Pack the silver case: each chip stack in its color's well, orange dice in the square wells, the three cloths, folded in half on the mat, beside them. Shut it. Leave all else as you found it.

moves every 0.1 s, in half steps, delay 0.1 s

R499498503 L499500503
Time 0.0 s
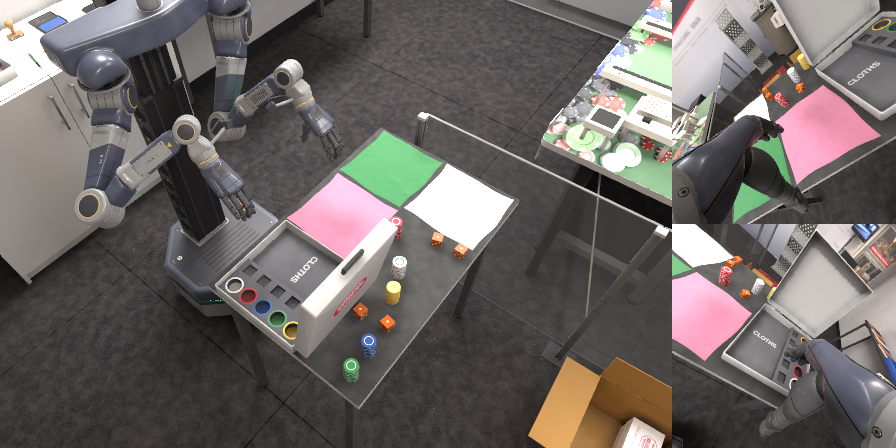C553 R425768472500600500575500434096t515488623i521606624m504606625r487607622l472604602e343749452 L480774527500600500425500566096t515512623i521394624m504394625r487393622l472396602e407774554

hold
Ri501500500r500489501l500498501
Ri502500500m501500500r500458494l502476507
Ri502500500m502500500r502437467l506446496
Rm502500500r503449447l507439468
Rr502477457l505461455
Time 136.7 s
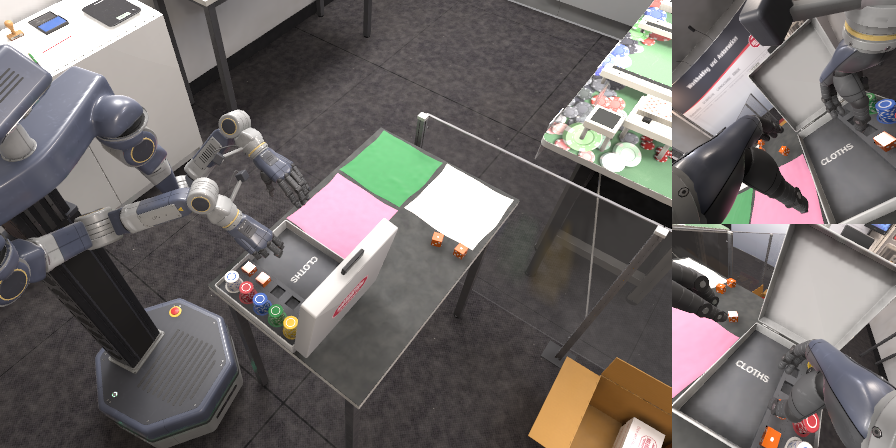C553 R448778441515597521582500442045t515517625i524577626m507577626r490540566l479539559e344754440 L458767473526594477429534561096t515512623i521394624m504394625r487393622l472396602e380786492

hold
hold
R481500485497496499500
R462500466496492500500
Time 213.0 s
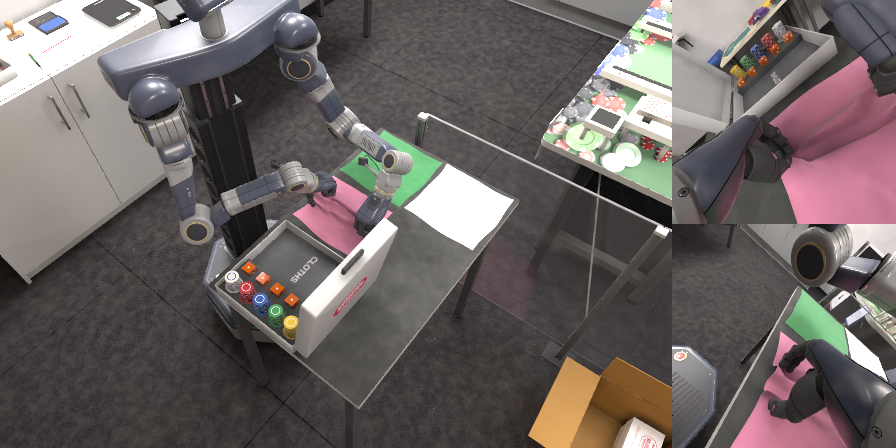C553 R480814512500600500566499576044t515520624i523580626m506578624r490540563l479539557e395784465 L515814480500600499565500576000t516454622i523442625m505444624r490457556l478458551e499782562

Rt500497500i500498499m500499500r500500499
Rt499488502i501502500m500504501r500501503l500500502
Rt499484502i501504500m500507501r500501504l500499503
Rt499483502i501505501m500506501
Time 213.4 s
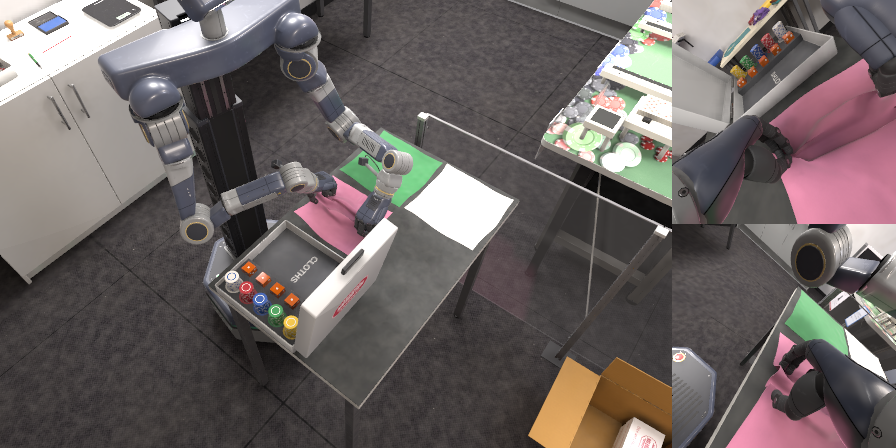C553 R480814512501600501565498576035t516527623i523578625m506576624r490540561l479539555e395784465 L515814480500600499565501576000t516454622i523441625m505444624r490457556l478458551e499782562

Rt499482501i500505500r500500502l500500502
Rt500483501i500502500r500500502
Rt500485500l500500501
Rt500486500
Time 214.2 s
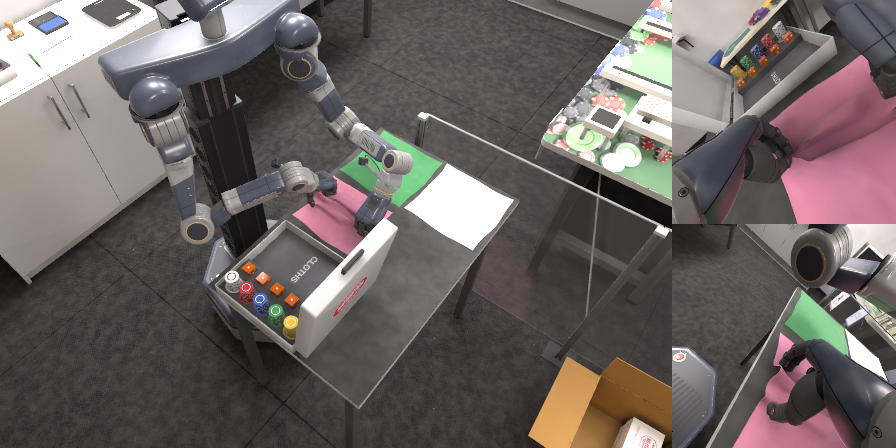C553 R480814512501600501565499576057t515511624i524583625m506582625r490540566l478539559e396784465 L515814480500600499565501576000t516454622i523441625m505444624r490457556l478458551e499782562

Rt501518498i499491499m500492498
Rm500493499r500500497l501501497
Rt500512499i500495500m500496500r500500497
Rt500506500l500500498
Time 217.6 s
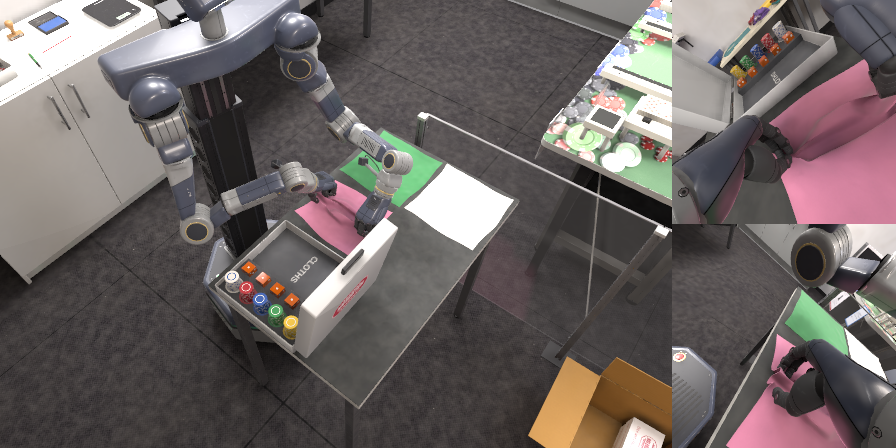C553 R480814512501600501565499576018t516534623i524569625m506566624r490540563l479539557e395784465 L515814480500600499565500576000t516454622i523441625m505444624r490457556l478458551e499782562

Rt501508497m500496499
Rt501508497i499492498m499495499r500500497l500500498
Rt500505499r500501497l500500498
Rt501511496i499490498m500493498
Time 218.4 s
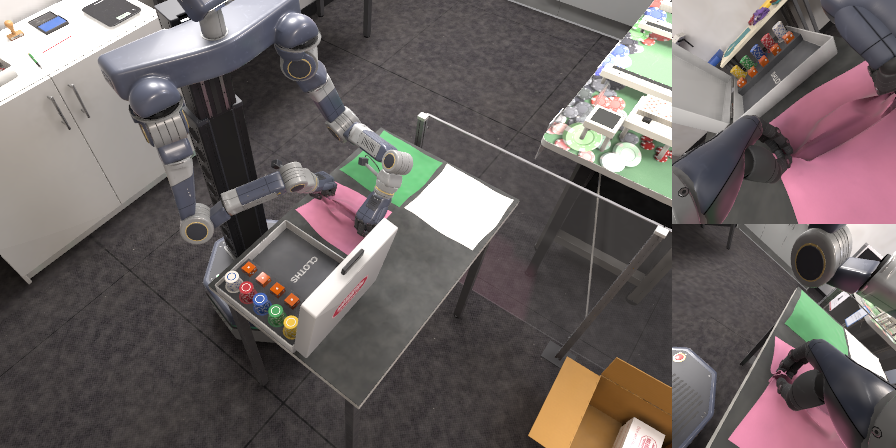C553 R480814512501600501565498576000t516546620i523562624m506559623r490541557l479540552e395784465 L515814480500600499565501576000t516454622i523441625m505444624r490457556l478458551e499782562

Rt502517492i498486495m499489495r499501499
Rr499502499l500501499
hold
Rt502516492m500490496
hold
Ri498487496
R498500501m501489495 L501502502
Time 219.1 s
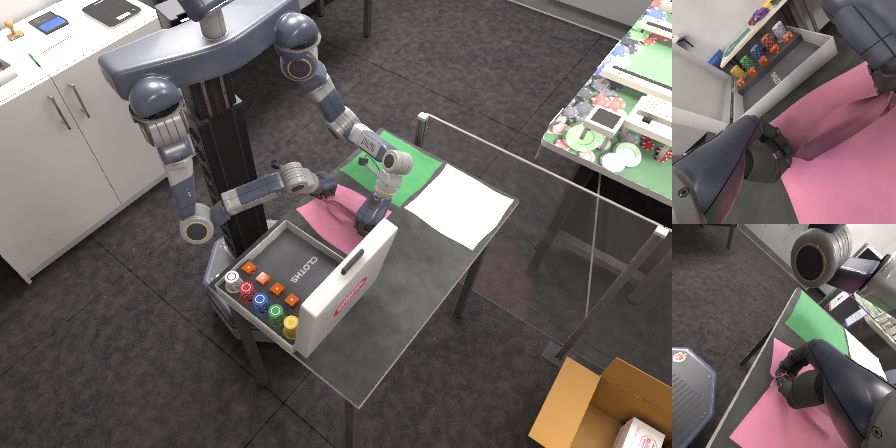C553 R480814512501600501565498576000t516548620i523560624m505557623r490543556l478542551e395784465 L515814480500600499565501576000t516454622i523441625m505444624r490457556l478458551e499782562

R498498501i498486495 L501498502
R498492501t502518491m500489495 L502492504
R499486503t502518491 L502486504
R499482503 L499480503i498512495
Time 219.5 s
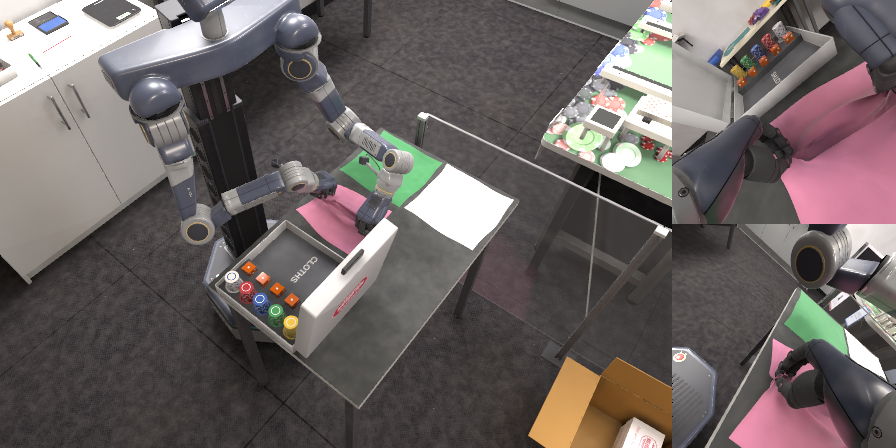C553 R480813512501600501566499576000t517547620i523559625m506557624r490543556l478542551e396784465 L516813481500600500565500576000t516453621i523443625m505444624r490457556l478458551e499782562

R499482503i498486495 L499480503t503478489m500513494
R499482503498500501500 L499480503
R499482503 L499480503
R499482503t502519491m499488495 L499482503i498513495
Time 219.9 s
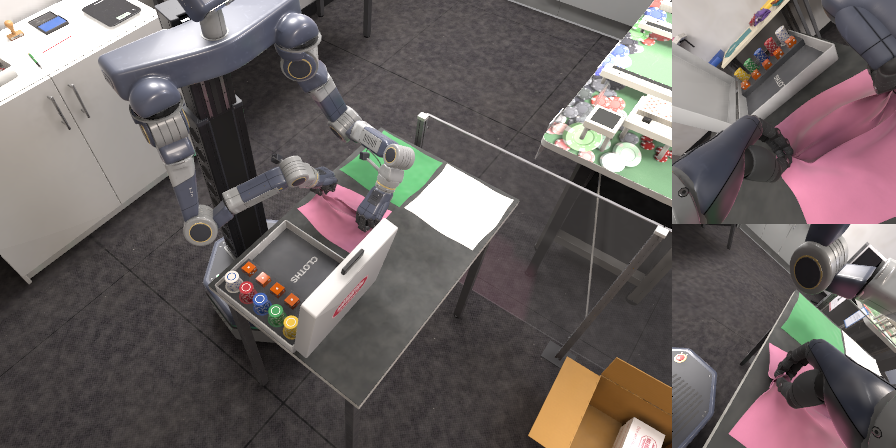C553 R480809513500600500565500576000t516547620i524558625m506557624r490543556l478542551e398782463 L516808481500600500565500576000t516453622i523443625m507444625r490457556l478458551e501781562

R498486501 L499484503m498514493
R498490501m500488494 L499486503t502478488
R498492501t503520490i497487495 L500490500t502477488
R498494501m500487494 L500494500
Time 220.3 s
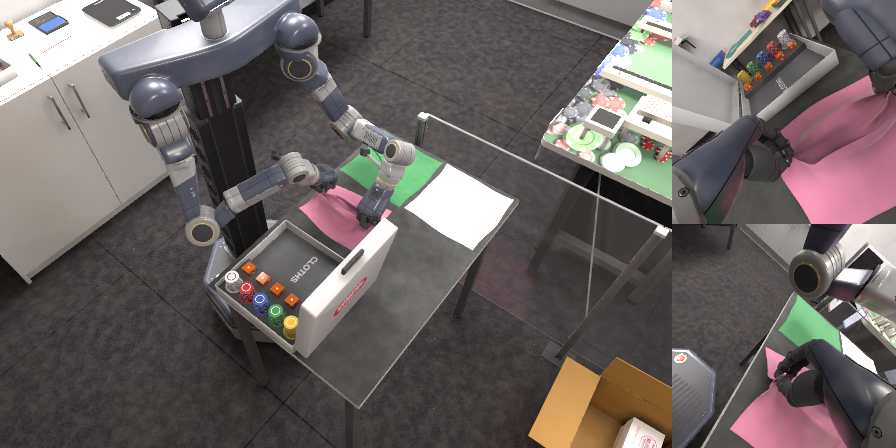C553 R481806513500600500565500576000t516548621i524557625m506557624r490543556l478542551e400782462 L516805482500600500565500576000t517450621i523446624m504446624r490457556l478458551e502781562

Ri496486495 L498498501t502482490
R498498501i496486494
hold
Rt503521489m500487493
hold
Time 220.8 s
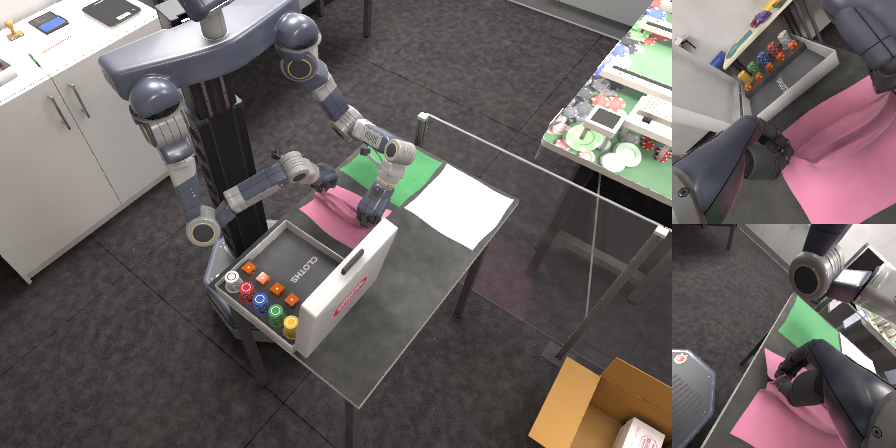C553 R481805513500600500565500576000t516547621i523557625m505556625r490543556l478542551e400781461 L517805482500600500565500576000t517448620i524444625m504447624r490457556l478458551e502780562

hold
hold
R499490503 L499490503
R500480504 L502478504
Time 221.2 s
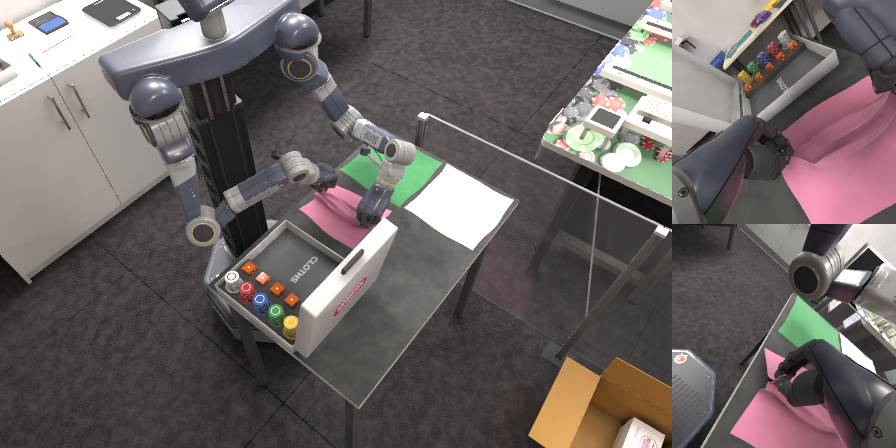C553 R481805513500600500565500576000t516548621i523557625m507556625r490543556l478542551e400781461 L517805482500600500565500576000t517448620i524444625m504447624r490457556l478458551e502780562

R502468508e526486480 L504468507
R503458510 L506460508
R505456509 L506456508
R506456512 L507458510
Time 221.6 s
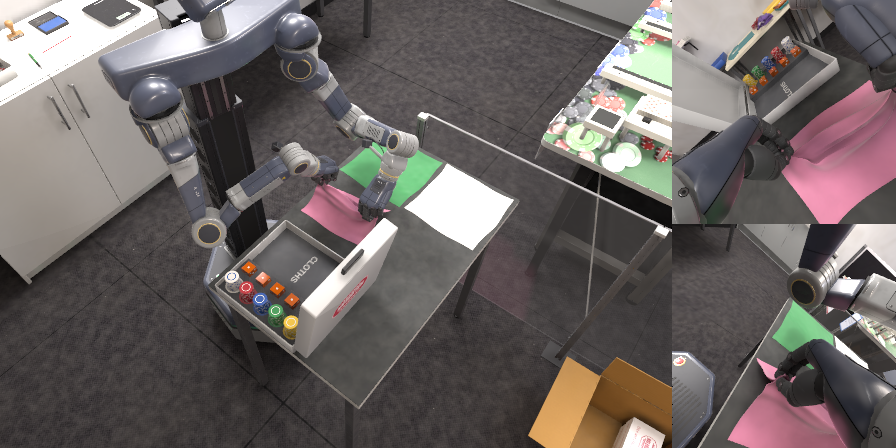C553 R482798515500600500565500576000t516548621i523557625m507556625r490543556l478542551e405779458 L518797483500600500565500576000t517448620i524444625m504447624r490457556l478458551e505779562

R507458514 L509458513
R507458514 L512458514e529480503
R511458517 L512460514
R512462519 L513462516
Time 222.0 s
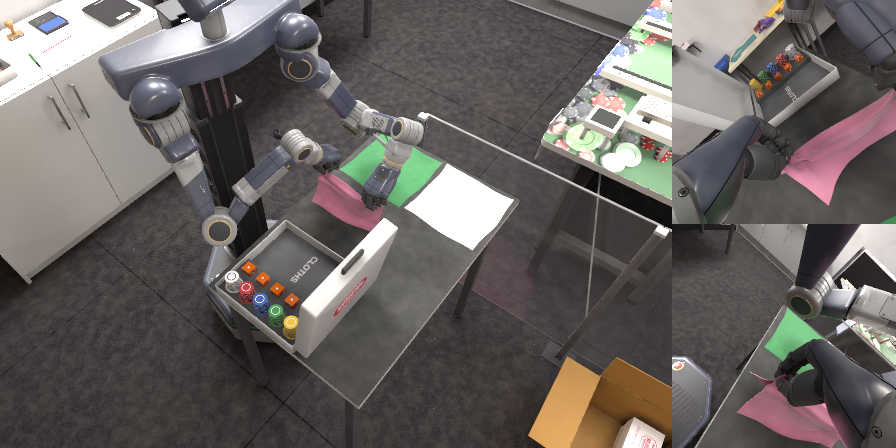C553 R484788518500600500565500576000t516548621i523557625m507556625r490543556l478542551e414774456 L521788486500600500565500576000t517448620i524444625m504447624r490457556l478458551e510776562

R510466515 L512466514e526480507
R508472512 L508472512e531474516
R505478511 L505480509e526476516
R503484510 L504486507e516482510
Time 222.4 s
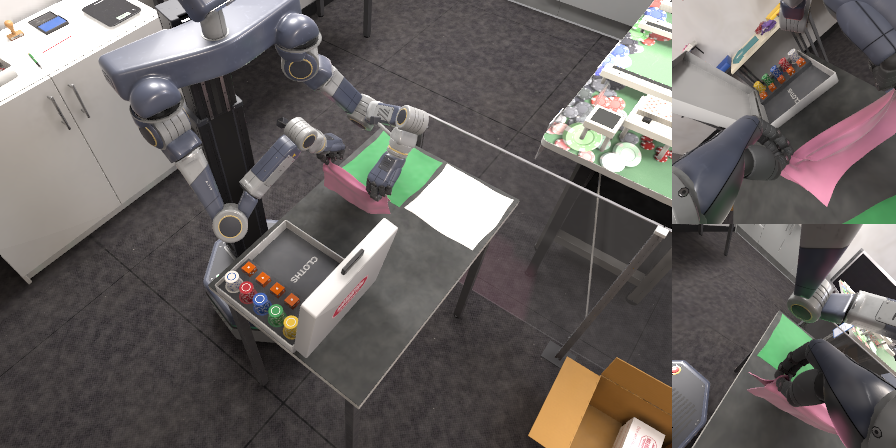C553 R487781521500600500565500576000t516548621i523557625m507556625r490543556l478542551e422770455 L523781489500600500565500576000t517448620i524444625m504447624r490457556l478458551e516771564

L502490504
hold
hold
hold
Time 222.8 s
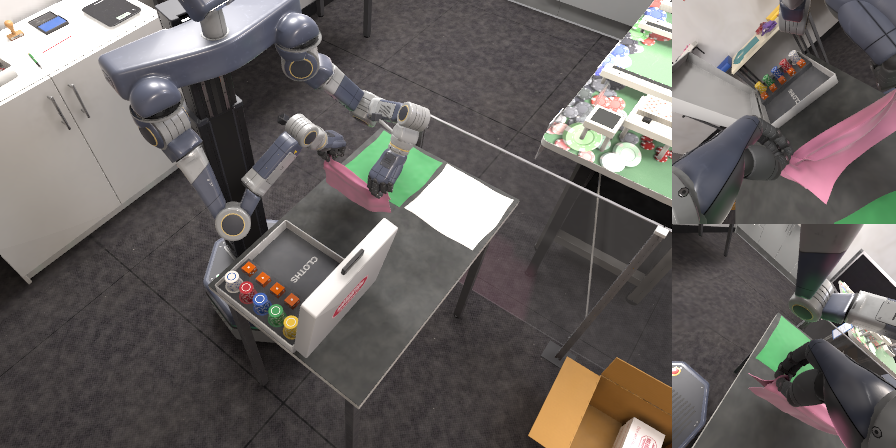C553 R487780522500600500565500576000t516548621i523557625m507556625r490543556l478542551e424768455 L524780490500600500565500576000t517448620i524444625m504447624r490457556l478458551e518769566

hold
hold
hold
R496500500
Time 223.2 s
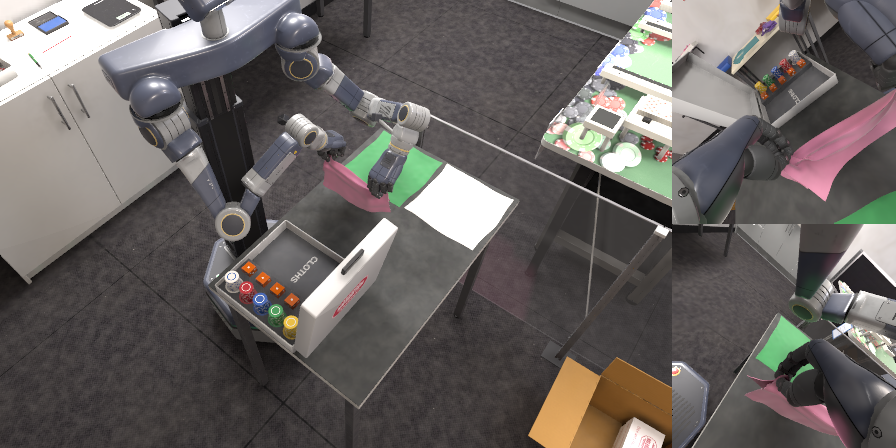C553 R487780522500600500565500576000t516548621i523557625m507556625r490543556l478542551e424768455 L524780490500600500565500576000t517448620i524444625m504447624r490457556l478458551e518769566

hold
hold
hold
hold
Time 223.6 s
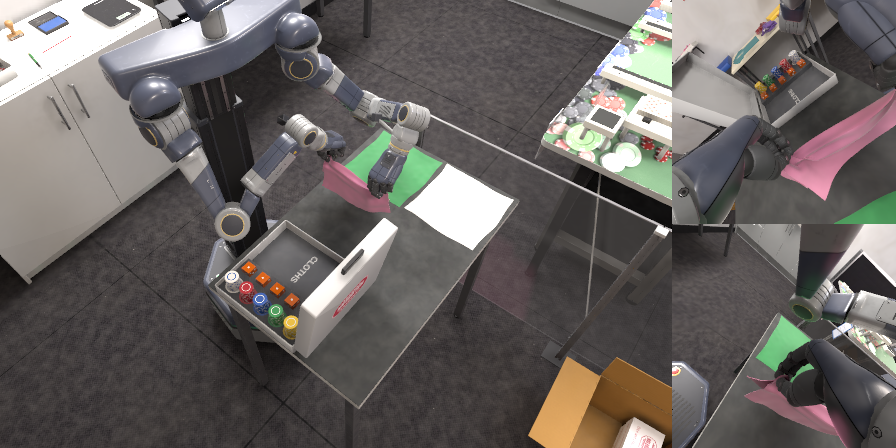C553 R487780521500600500565500576000t516548621i523557625m507556625r490543556l478542551e424768455 L524780490500600500565500576000t517448620i524444625m504447624r490457556l478458551e518769566

hold
hold
hold
hold
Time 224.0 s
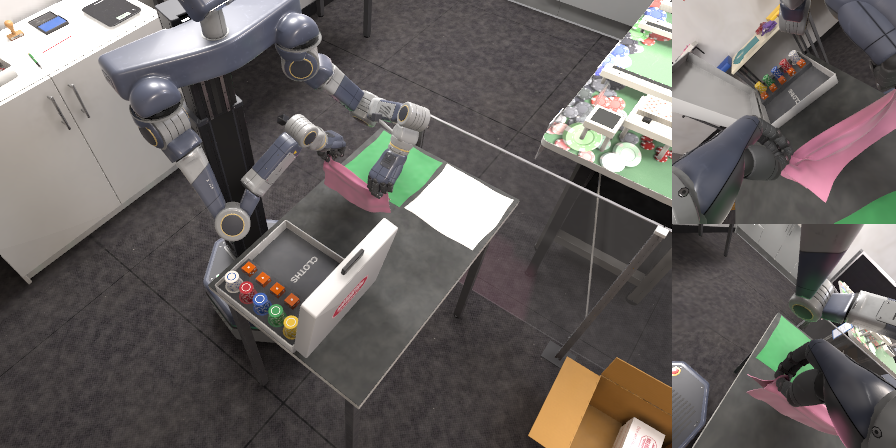C553 R487780522500600500565500576000t516548621i523557625m507556625r490543556l478542551e424768455 L524780490500600500565500576000t517448620i524444625m504447624r490457556l478458551e518769566

hold
hold
hold
hold
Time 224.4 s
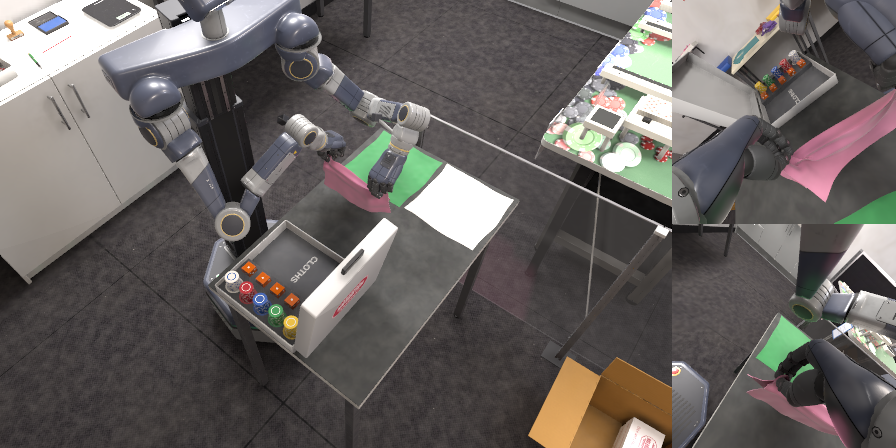C553 R487780522500600500565500576000t516548621i523557625m507556625r490543556l478542551e424768455 L524780490500600500565500576000t517448620i524444625m504447624r490457556l478458551e518769566

hold
hold
hold
hold
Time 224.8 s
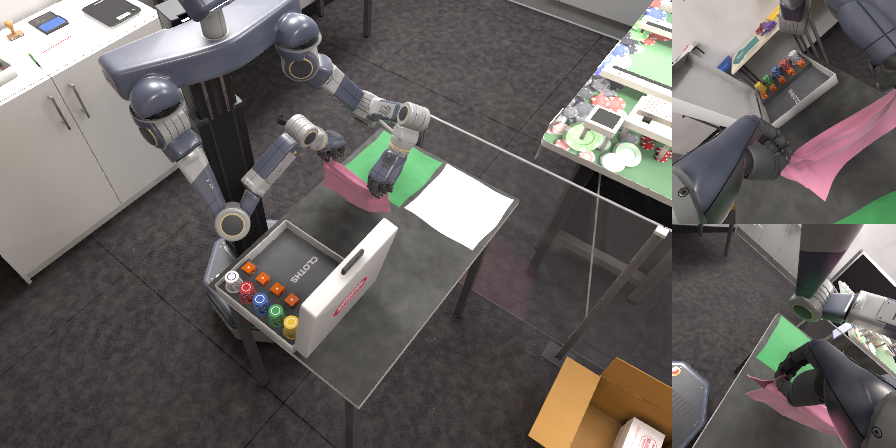C553 R487780522500600500565500576000t516548621i523557625m507556625r490543556l478542551e424768455 L524780490500600500565500576000t517448620i524444625m504447624r490457556l478458551e518769566

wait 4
R500504504 L500504504
R503512505 L504512507
R504520507 L504520507
R501526506 L502526504
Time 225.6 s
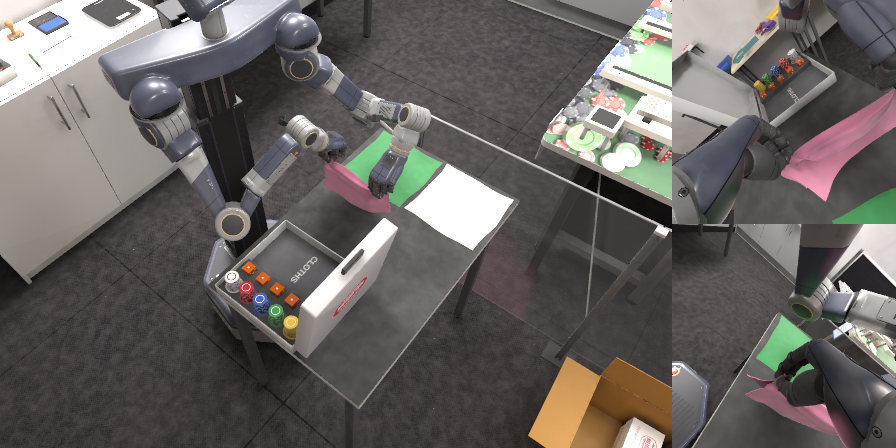C553 R488782522500600500565500576000t516548621i523557625m507556625r490543556l478542551e424769456 L525782490500600500565500576000t517448620i524444625m504447624r490457556l478458551e517770566

R495528498502500499500 L496528497502500499500
R488528490 L488528490504500498500
R484526486503500496500 L484526486503500496500
R483524484503500496500 L483524484503500496500
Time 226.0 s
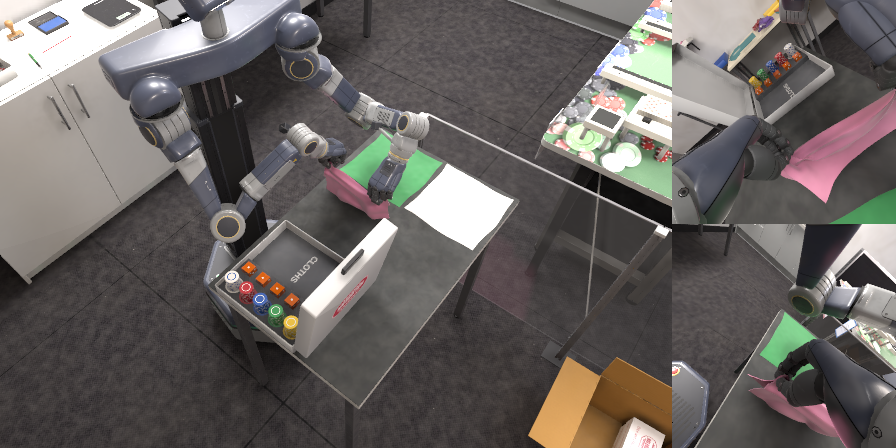C553 R487788521501600501565499576000t516548621i523557625m507556625r490543556l478542551e419772457 L524789489501600501565499576000t517448620i524444625m504447624r490457556l478458551e514772566

R481524485503500496500 L483522484503500496500
R484524486 L483524484
R483524484502500499500 L483522484501500497500
R482522482504500498500 L483522484503500496500
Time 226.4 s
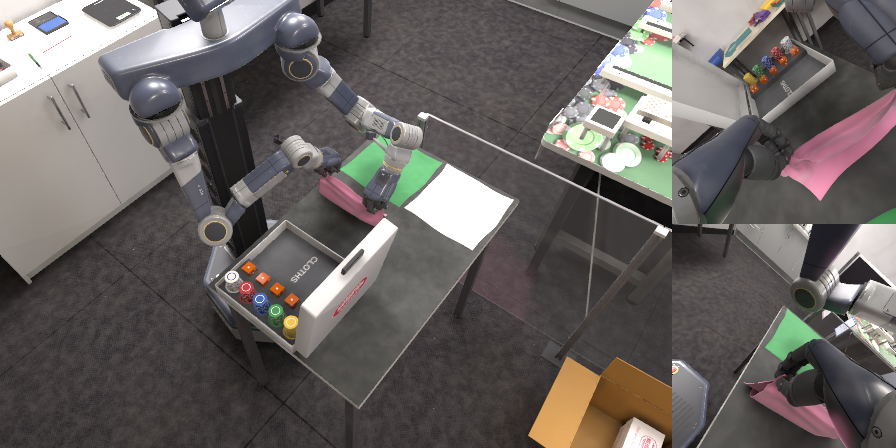C553 R484794518503600503565496576000t516548621i523557625m507556625r490543556l478542551e410777458 L521794486503600503565496576000t517448620i524444625m504447624r490457556l478458551e512774565

R481522485503500496500 L482522482503500496500
R483524484503500496500 L482522482
R482524482e462514513 L483522484501500497500
R480522483502500499500e463512515 L483522484503500496500
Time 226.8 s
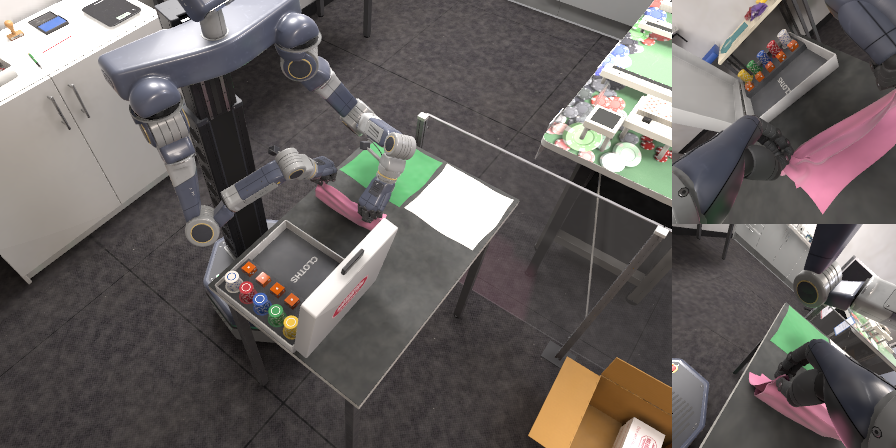C553 R481800514505600506565492575000t516548621i523557625m507556625r490543556l478542551e400781462 L517799482505600505565493575000t517448620i524444625m504447624r490457556l478458551e511775563

R480522483502500499500e462514522 L482522482
R482522482502500499500e463514528 L482522482502500499500
R483522484502500499500e465512532 L482522482502500499500
R483522484502500499500e467512533 L482522482501500497500
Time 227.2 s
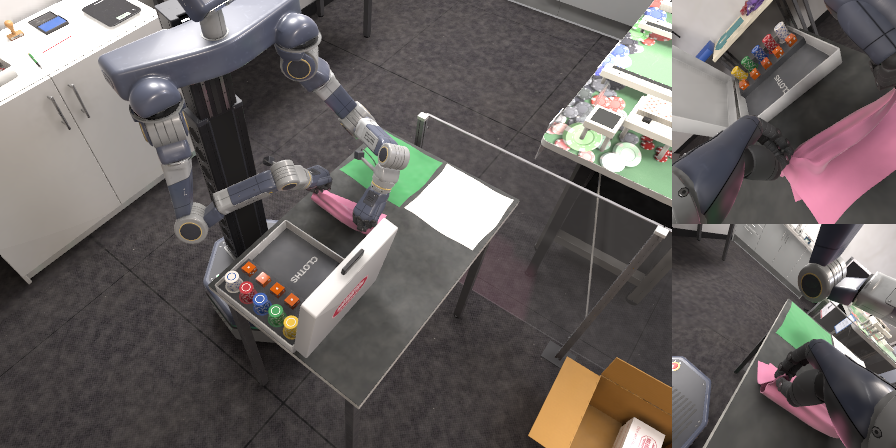C553 R477805510506600507565490575000t516548621i523557625m507556625r490543556l478542551e391785467 L514805478506600507565491575000t517448620i524444625m504447624r490457556l478458551e510776561

R482522482e469512536 L482520482
R480520483e473510539 L483520484
R483518484e479508538 L484518486
R486516489500500500500e484506535 L486514487
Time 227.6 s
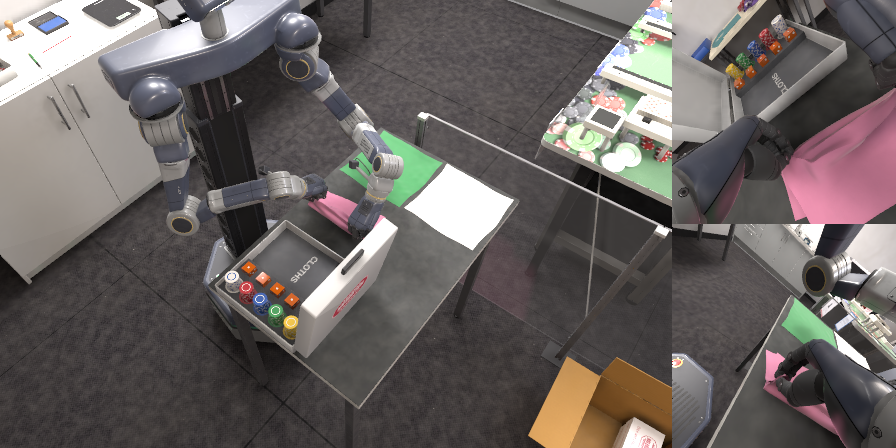C553 R474810506507599508565490575000t516547621i523557625m507556625r490543556l478542551e384787475 L510810474507600507565490575000t517448620i524444625m504447624r490457556l478458551e508777559

R489512492 L490510489
R492506493 L493508495
L496504497
L497500499
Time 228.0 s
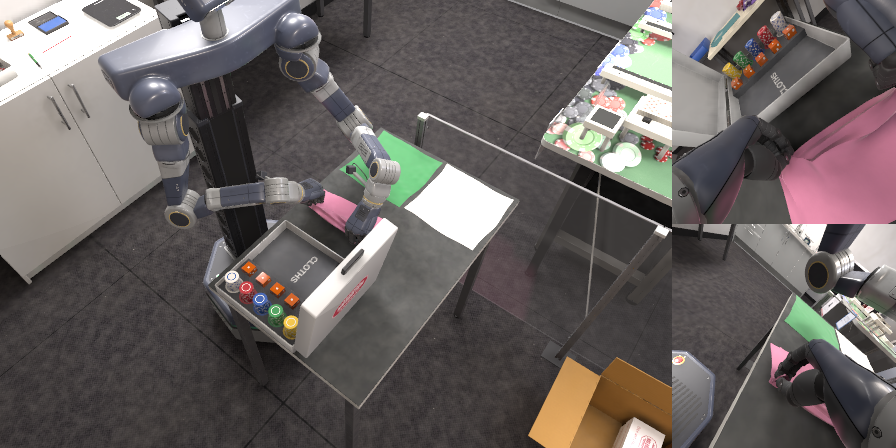C553 R472812504507599508565490575000t516547621i523557625m507556625r490543556l478542551e382788482 L509812472507600507565490575000t517448620i524444625m504447624r490457556l478458551e508778557

R498500501
hold
Rt502518491i498487495m499488494 L498500501502500499500
R496500500t501512495i498490497m499492496 L497500499500500500500t501490495i498510496m501508496r500501502l500501501
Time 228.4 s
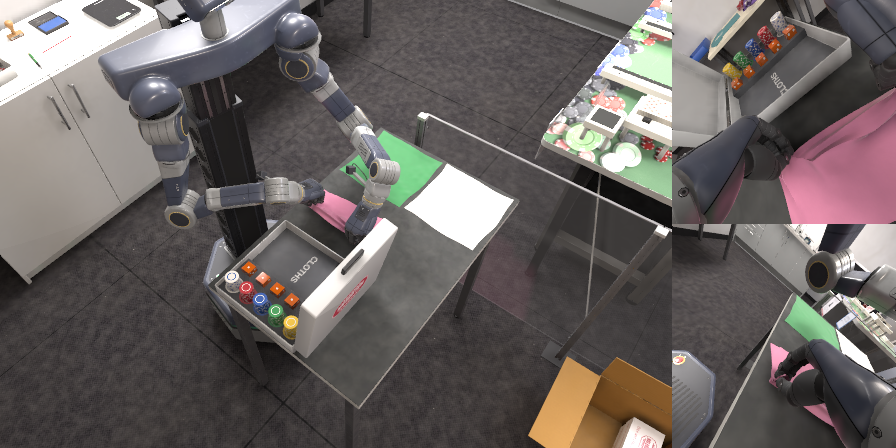C553 R472812504507599508565490575000t516547621i523557625m507556625r490543556l478542551e382788482 L509812472507600507565490575000t517448620i524444625m504447624r490457556l478458551e508778557

R495500498498500501500t500509496i498492497m499493497 L496500497t499505501i499503499m502500499r500502507l501501503
R494500496496500502500t500505498i498494498m499495498r500499502l500499501 L496498497498500501500t498515504i500498500m502495501r500502506l501503506
R493500495496500502500t499494501i500499499m500500499r500497506l501498505 L494500496497500504500t497519504i500497500m502493501l501502507
R493498495496500502500t499486503i500503500m500505500r500498509l501498508 L493500495t496523505i500496500m501490501r500500502
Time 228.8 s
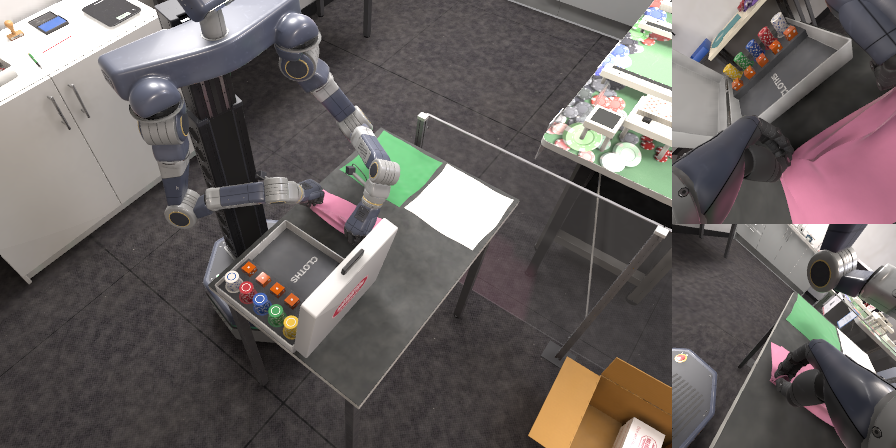C553 R471812503506600506565491575000t516546622i524558625m506557625r490543557l478541551e382788482 L508812471506600507565491575000t517455622i524442625m506445624r490459562l479461555e508778557

R493498495496500502500t499486503m500504500r500499507 L493498495496500502500t498511502m500494501r500500502
R493500495t499486502i500507500m500508501r500500504 L493498495496500502500t500506500i500495500m500495500r500500502l500500501
R494500496499500503500t500494500i500504500m500504500r500500502l500500502 L494498496496500502500i500496500m500497500r500500502l500500501
R494498496497500504500t500494500i500506500m500506500 L494498496t500503500i500495500m500496500r500500502e505496502
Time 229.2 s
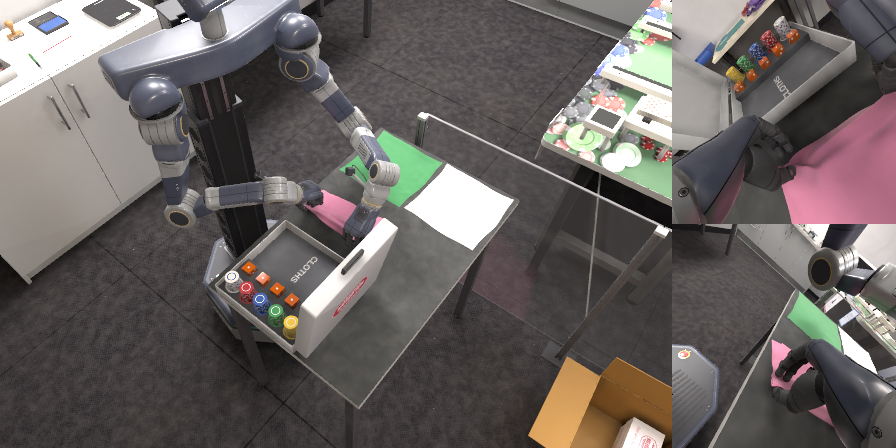C553 R470812502504600505565493575017t515531625i524562625m506563625r490541565l479539559e382788483 L507812470504600505565494575019t515471624i524437625m506436625r490459564l479461559e507778557

R493498495496500502500t500498500i500503500m500503500 L493498495498500501500t500503500i500496500m500496500
R493498495496500502500t500494500i500506500m500506500 L493498495497500504500t500505500i500495500m500495500
R493498495t500496500i500504500m500503500r500499500 L494498496
R493500495498500501500t500494500i500506500m500506500 L494498496496500502500t500505500i500495500m500495500
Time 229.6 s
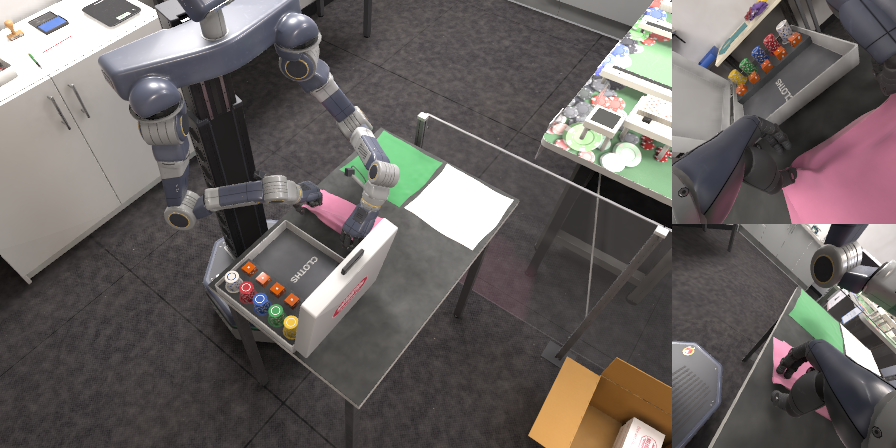C553 R469812501502600502565497576028t515526624i524568625m506569625r490541566l478539560e382788481 L506812468502600503565497576029t515475624i524431625m506431625r490459566l479461560e507778557

R494500496496500502500i500503500m500503500 L493498495
R494496496t500494500i500506500m500506500 L493496495498500501500t500506500i500495500m500495500
R493494495499500503500t500496500i500503500m500503500 L494494496498500501500t500504500
R494492496499500503500t500495500i500505500m500505500 L495492498496500502500t500505500i500495500m500495500
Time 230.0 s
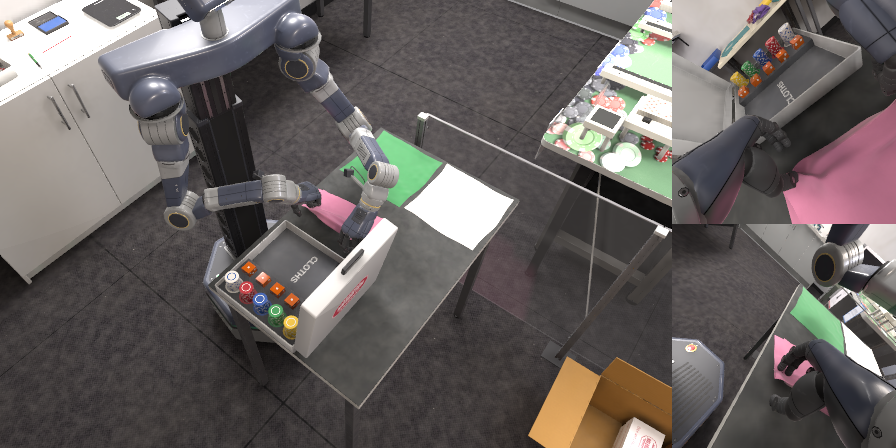C553 R468811499501600501566499576039t515520624i524574625m506574625r490540566l478539560e382788481 L505811467501600501566499576040t515481624i524426625m506426625r490459566l479461560e507778556

R495490498498500501500 L496488497
R496486500t500497500i500503500m500503500 L497486499m500497500
R498486501t500498500i500502500m500502500 L498484501t500502500i500498500
R498488501 L498486501i500499500
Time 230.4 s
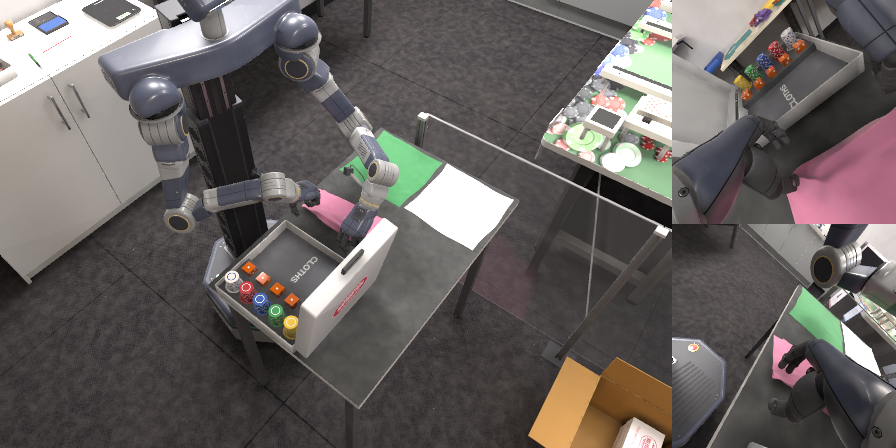C553 R467809499500600500566500575047t515516624i524578625m506578625r490540566l478539560e382787478 L504809467500600500566500576048t514484624i524422625m507422625r490459566l479461560e507778556

R498488501 L498488501m500499500
R498492501 L498492501
R498494501 L498494501
hold
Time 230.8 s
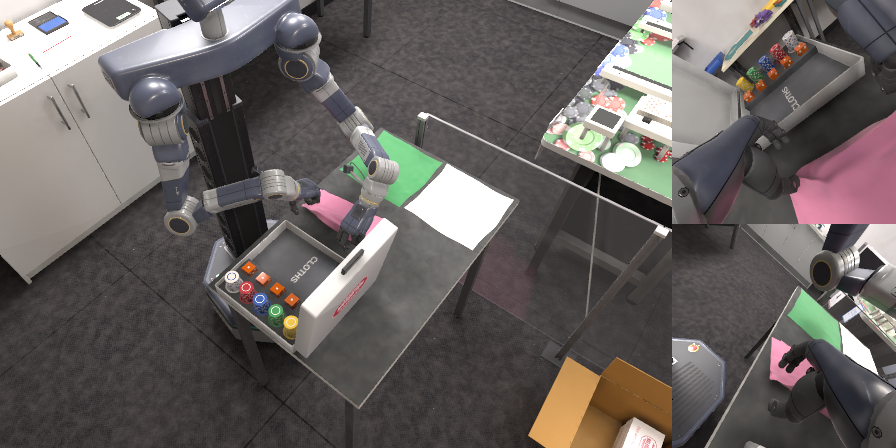C553 R467807499500600500566500576049t515515624i524579625m506579625r490540566l478539560e383787475 L504807467500600500566500576050t514485624i524421625m507421625r490459566l479461560e508777556

hold
hold
R505502502 L506500508
R513504504 L512502514
R518504504 L515502517
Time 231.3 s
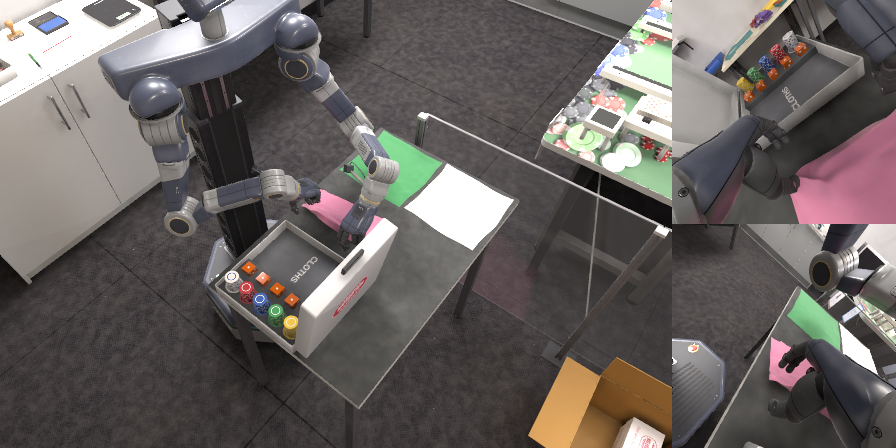C553 R468807499500600500566500576049t515515624i524579625m506579625r490540566l478539560e384787473 L505807467500600500566500576050t514485624i524421625m507420625r490459566l479461560e508777556

R518502504 L514502515
R514500502 L512502514
R511500503 L508500512
hold
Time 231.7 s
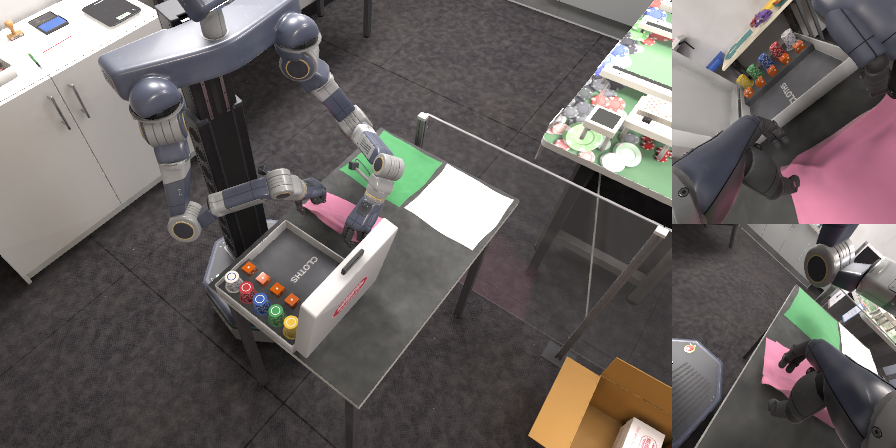C553 R472807499500600500566500576049t515515624i524579625m506579625r490540566l478539560e387785468 L508807470500600500566500576050t514485624i524421625m507420625r490459566l479461560e507778558

hold
hold
R497502499 L496502502
R495506498 L496506502
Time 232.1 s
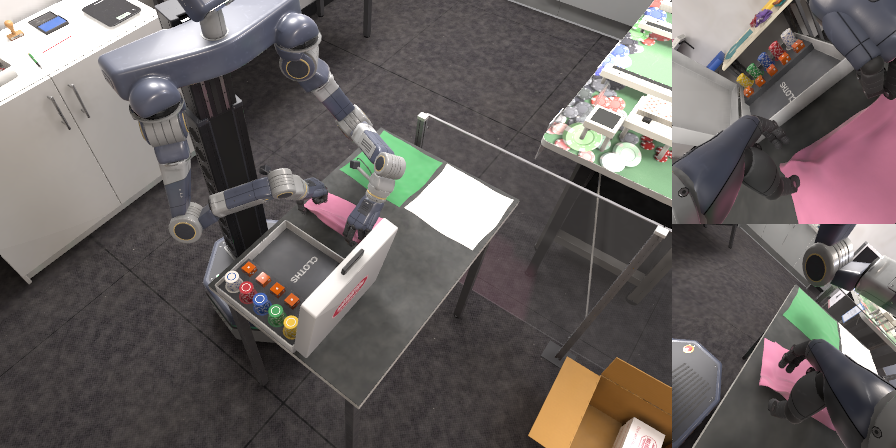C553 R473807500500600500566500576049t515515624i524579625m506579625r490540566l478539560e388785467 L509807471500600500566500576050t514485624i524421625m507420625r490459566l479461560e507778559

R492508497502500499500 L496508502
R492510497 L496510505
R491510496501500497500 L496512505499500503500
R492510497501500497500 L496512502
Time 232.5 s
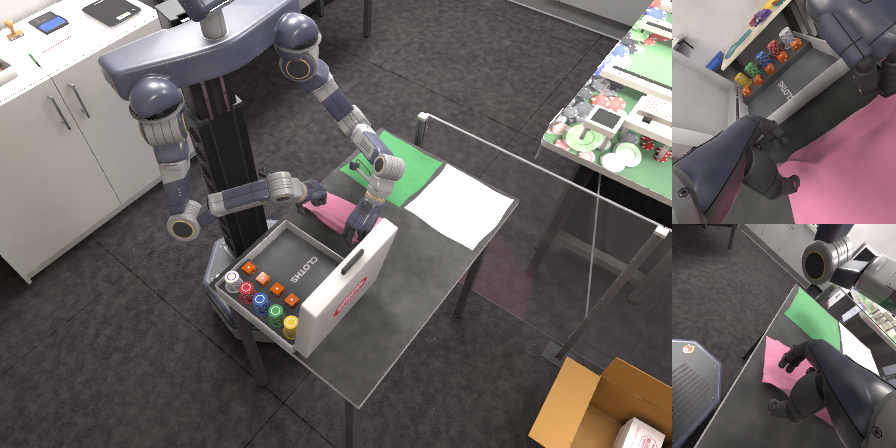C553 R472809499500600501566499575049t515515624i524579625m506579625r490540566l478539560e386786470 L508809472500600500566500575050t514485624i524421625m507420625r490459566l479461560e506779559

R495512498 L496510502500500500500
R497514499 L496510502
R497512499 L498510501
R498508501 L501508502
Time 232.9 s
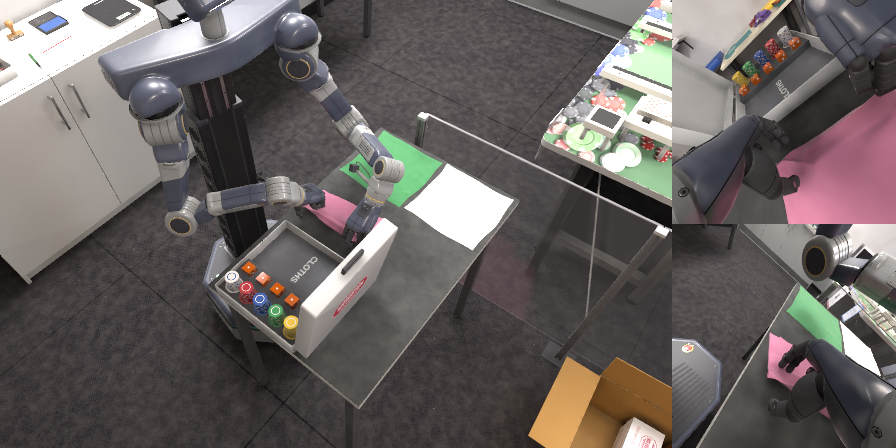C553 R471812498502600501566498575049t515515624i524579625m506579625r490540566l478539560e384787475 L508812472499600499566501575050t514485624i524421625m507420625r490459566l479461560e504779560

R498506501 L501506502
R498506501 L498504501
hold
hold
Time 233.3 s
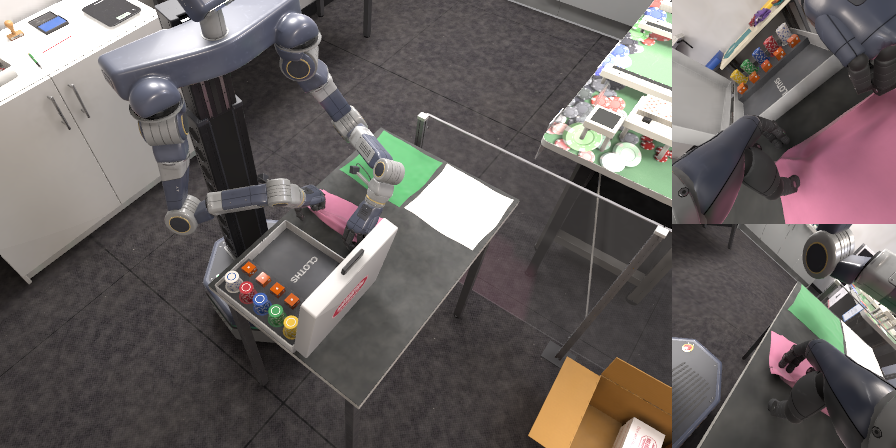C553 R471814498502600502566498575049t515515624i524579625m506579625r490540566l478539560e383787476 L508814472499600499566501576050t514485624i524421625m507420625r490459566l479461560e504780560

Rt501499500 Lt501500500
hold
Ri500501500 L499500498
R499502498
R503502496 L500500496t501500500
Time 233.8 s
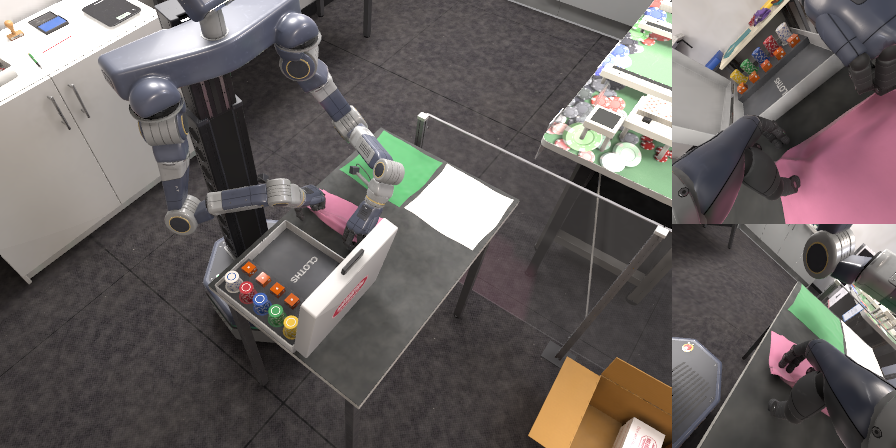C553 R471814498502600501566498575049t515515624i524579625m506579625r490540566l478539560e383787476 L508814472499600500566501575050t515486624i524421625m507420625r490459566l479461560e504780560

R504502495 L501500493
R506502495m500501501 L501500493
R506502495 L501500493
R505502493t498499500i500500501 L501500493t499499500
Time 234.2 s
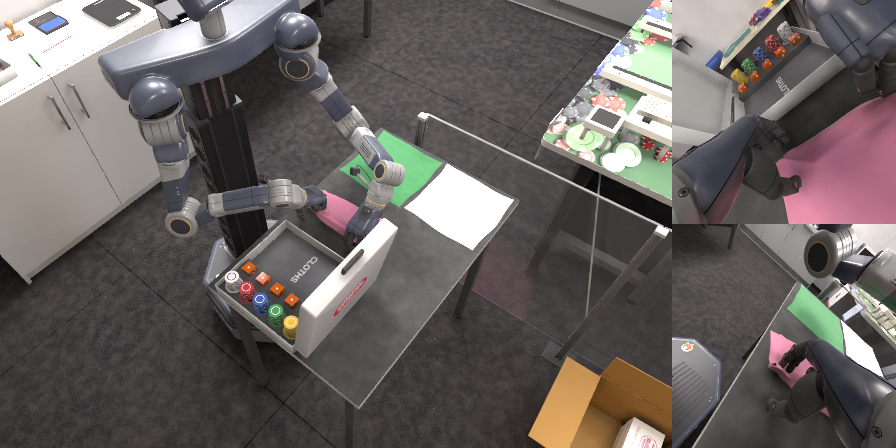C553 R472814498501600501565498576050t517514624i524580625m506579625r490540566l478539560e384787473 L509814470499600500566501575051t516487624i524421625m507420625r490459566l479461560e505779559

R506502495t498499500 L501500493
R504502495t498499500i500499500 L501500493
R504502495t498500500 L502500495t498499500
R503502496500500500500t498500500 L501500497t498498500
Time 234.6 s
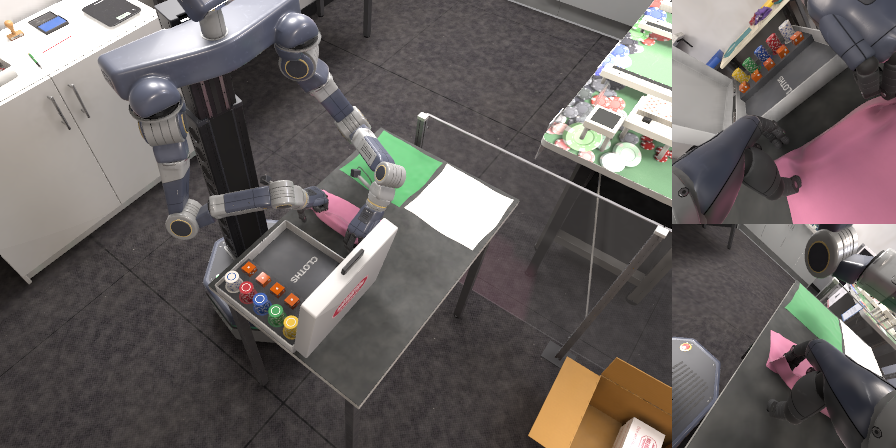C553 R474814497502600502565498576051t516513624i524579626m507579626r490540566l478539560e385786471 L509814469499600500566501575051t516487624i524421625m507420625r490459566l479461560e506778557

R501502497m499501500 L501500497
L499500498
Rt498501500 Lt498499500
hold
Rt497501500
Rt498503500i500498500m500497500 Lt499499500
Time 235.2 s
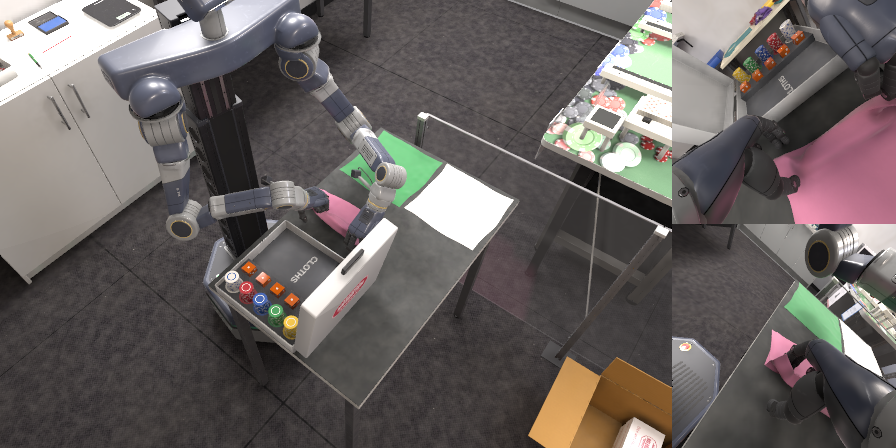C553 R474814496501600502565498576051t516514624i524579625m506580625r490540566l478539560e386786470 L509814468499600500566501576050t515486624i524421625m507420625r490459566l479461560e507778557

R503502501t499505500i500497500l501500499 Lt500494500i500502500m500503500l500500499
R505502502t500511499i500494500m500495499r500500497l501500497 L500500500t500497500i500503500l501500500
R504502503t501519497i499491499m500492498 L503500501t501496500i500502500
R505502504t501519497i499491499m500492498r500500497l501500497 Lt501490499i499505500m500505499r500500498l500500498
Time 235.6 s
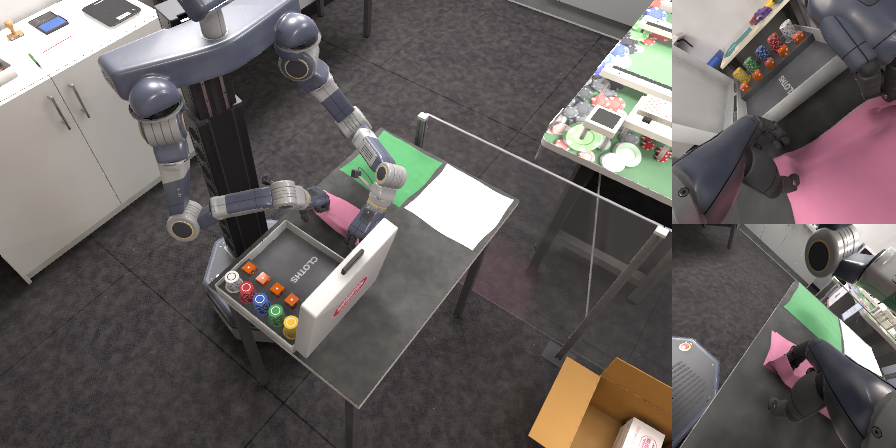C553 R475814497501600502565498576042t515519624i524575625m506576625r490540564l479539558e386786469 L510813468499600500566501576045t515483624i524423625m507423625r490459566l479461559e507778557

R505502504t501516496i499490498m500491498r500500497l501500497 Lt500496500i500505500m500505500r500500501l499500500
R504500503t500507499 L500500500t500498500i500501500m500501500r500500501l500500501
R502500504t499490503i501501501m500501502r500500504l500500504 L500500500t500493499i500504500m500504500r500500499l501500500
R502500504t499492503i501502501m500503502 Lt499497500i500504500m500505500r500501500l501500500
